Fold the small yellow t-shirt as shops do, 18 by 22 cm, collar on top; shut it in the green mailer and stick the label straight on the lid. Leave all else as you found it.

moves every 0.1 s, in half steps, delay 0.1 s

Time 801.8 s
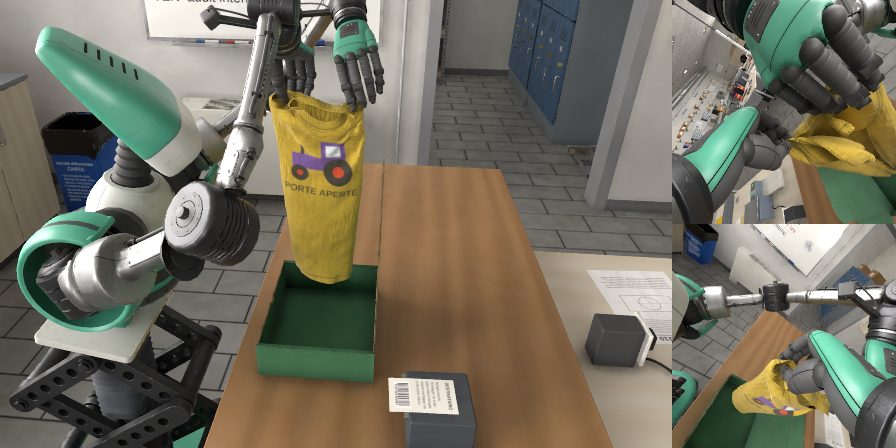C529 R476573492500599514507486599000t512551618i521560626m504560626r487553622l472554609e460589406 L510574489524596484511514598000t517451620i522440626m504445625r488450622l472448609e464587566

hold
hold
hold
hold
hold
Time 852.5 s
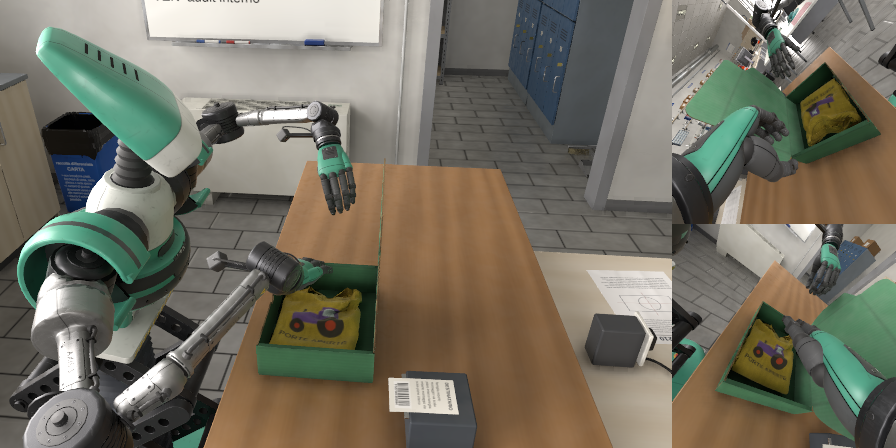C529 R482659453502599514522485597031t557603575i527645596m504653602r482645597l460623585e426635359 L500648531519596481495520598040t515480625i521425625m504426625r487425622l473424609e424625609

R515548520496490499500e526514514
R512550517496490499500
R510550516496490501500t501500500
R508552512496492501500
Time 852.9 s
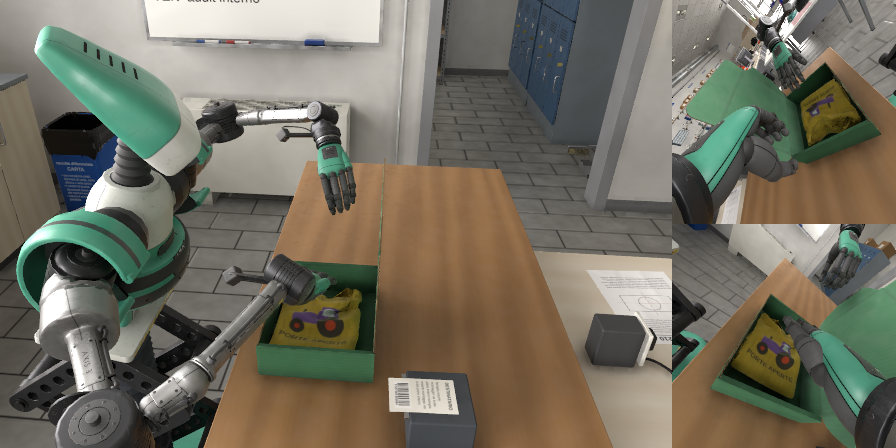C529 R485669457501599511515489598030t556604575i527645595m504653602r482645597l460623585e432639362 L500648531519596481495520598040t515480625i521425625m504426625r487425622l473424609e424624609

R506550511496492499500t499500500
R503550509497492499500t497501500
R501550508
R500550506500498500500t496502500
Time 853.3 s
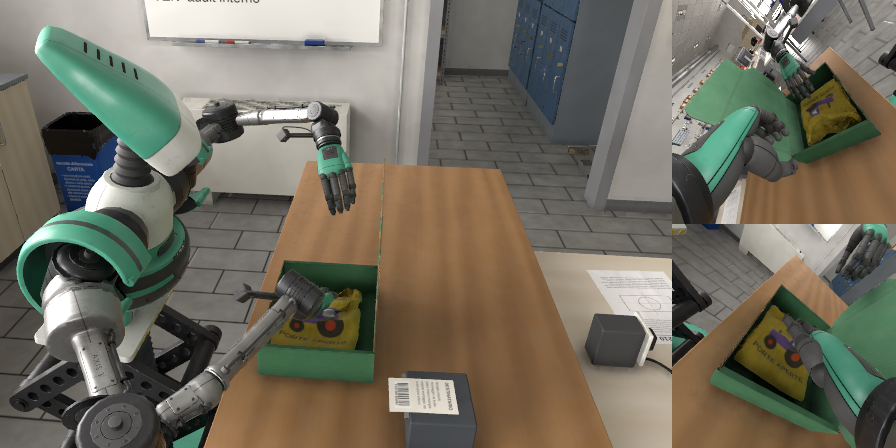C529 R486680459500600509509491599030t555604575i527645595m504653602r482645597l460623585e435643364 L500648531519596481495520598040t515480625i521425625m504426625r487425622l473424609e424624609

R499552504t501500500
R499550503
R499544503
R500534500t502499500
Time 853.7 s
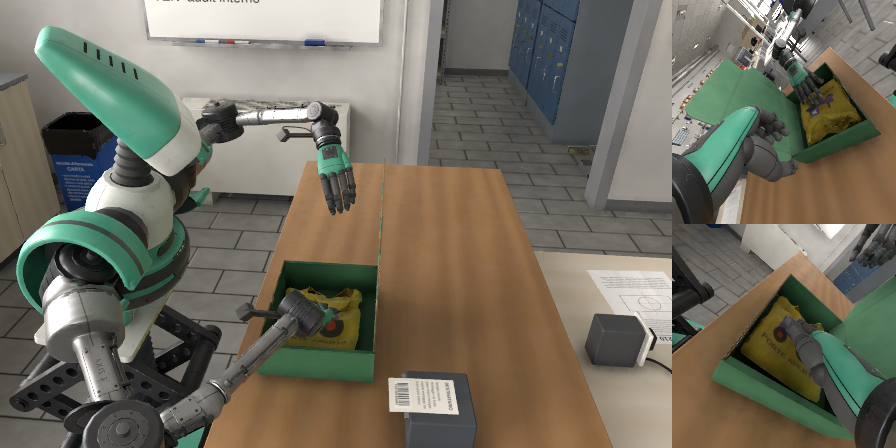C529 R486691460500600509509491599030t555604574i527645595m504653602r482645597l460623585e435647365 L500648531519596481495520598040t515480625i521425625m504426625r487425622l473424609e424624609

R500524500t501500500
R500516500
Rt499500500
Rt498501500
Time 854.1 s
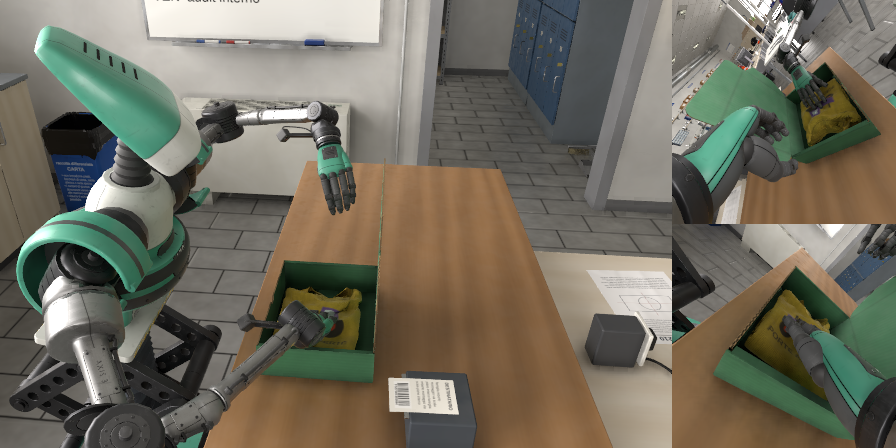C529 R486695460500600509509491599031t557603574i527645595m504653602r482645597l460623585e434649366 L500648531519596481495520598040t515480625i521425625m504426625r487425622l473424609e424624609

Rt496501500
Rt495502500
R498502501t499500500
R498508501t502499500
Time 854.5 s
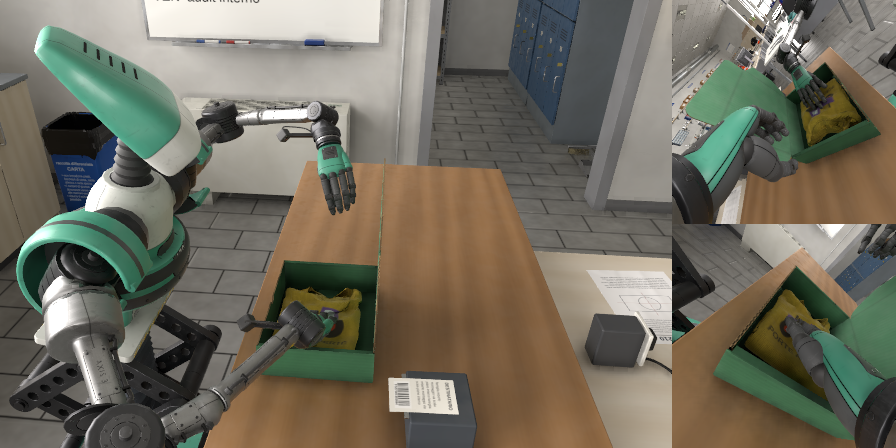C529 R486695460500600509509491599029t553605574i527645595m504653602r482645597l460623585e434649366 L500648531519596481495520598040t515480625i521425625m504426625r487425622l473424609e424624609

R500512500t503499500
R500512500
R500508500
R500506500
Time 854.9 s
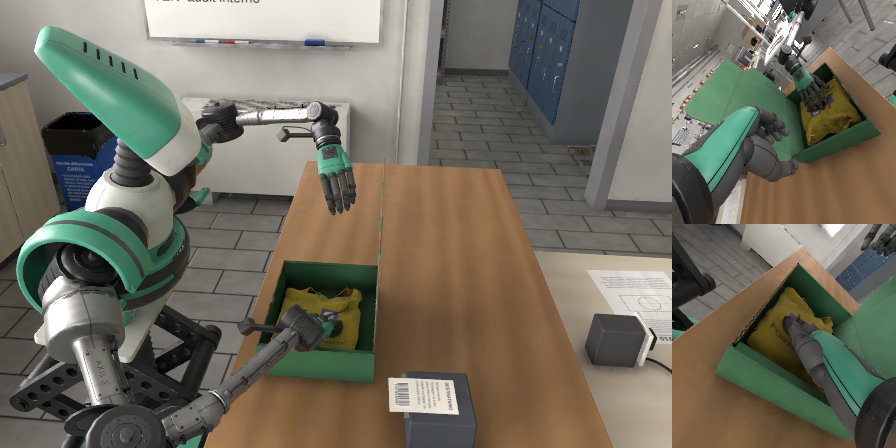C529 R486698460500600509509491599030t556604574i527645595m504654602r482645597l460623585e434650366 L500648531519596481495520598040t515480625i521425625m504426625r487425622l473424609e424624609

R500504500
R502502499
R504500499e506494500
R506500498
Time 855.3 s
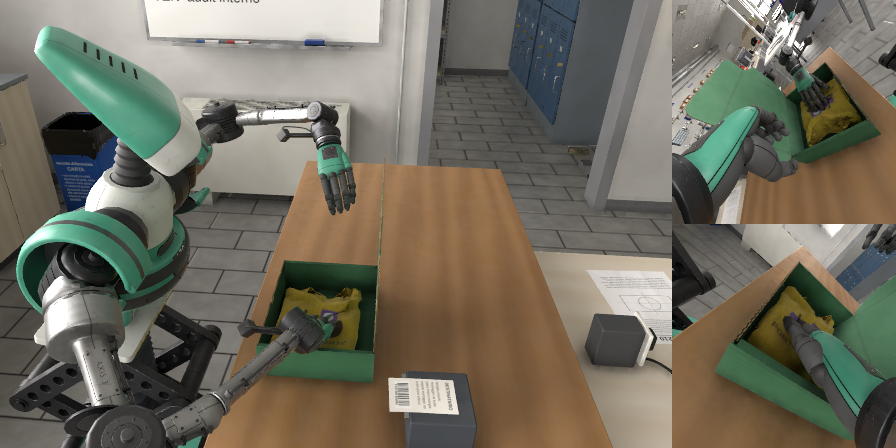C529 R486698460500600509509491599030t556604574i527645595m504654602r482645597l460623585e434650366 L500648531519596481495520598040t515480625i521425625m504426625r487425622l473424609e424624609

R508500499
R510500499
R512500498
R512500498
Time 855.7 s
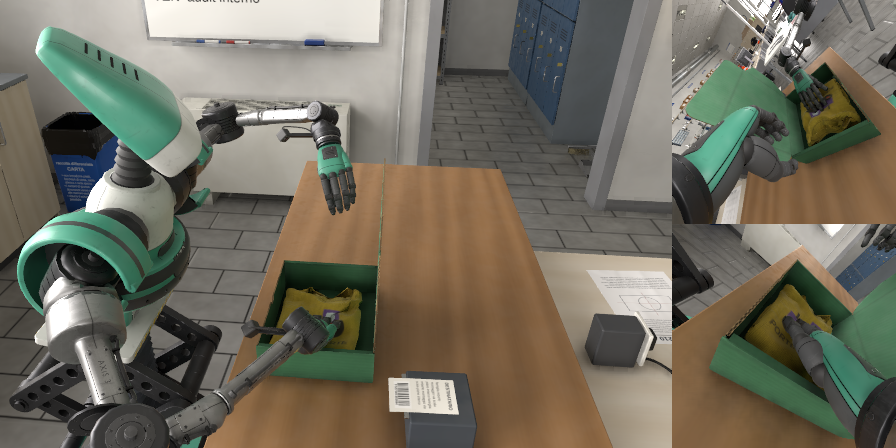C529 R488699459500600509509491599030t556604574i527645595m505654602r482645597l460623585e435650366 L500648531519596481495520598040t515480625i521425625m504426625r487425622l473424609e424625609

R511500500
hold
hold
hold
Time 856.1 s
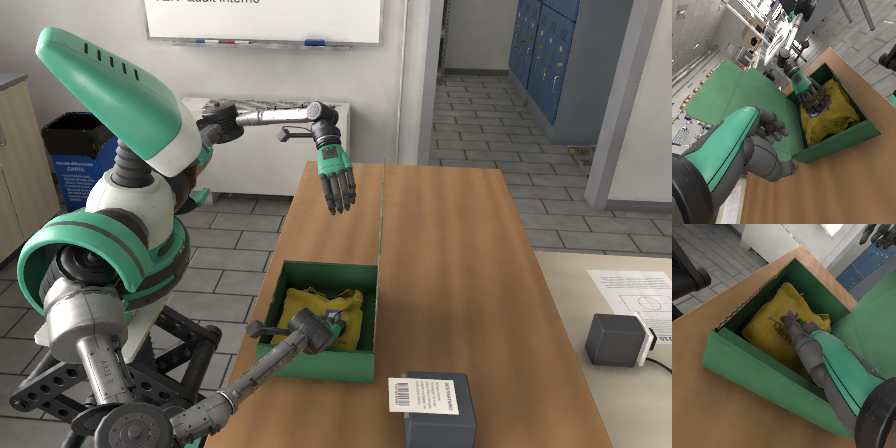C529 R490699459500600509509491599030t556604574i527645595m505654602r482645597l460623585e436650367 L500648531519596481495520598040t515480625i521425625m504426625r487425622l473424609e424625609

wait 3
R500490500
R500478500
R501466502
R501460504
